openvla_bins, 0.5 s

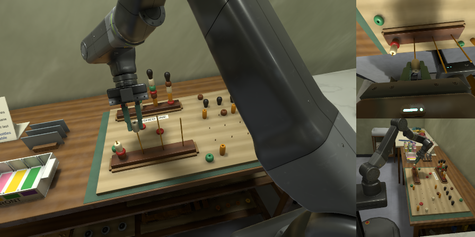R -130 23 586, 17 98 14, 98 -18 9, 22. Base. Camera 533, -9 -78 -61

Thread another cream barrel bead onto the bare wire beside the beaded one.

134 181 169 128 128 128 42 128 128 128
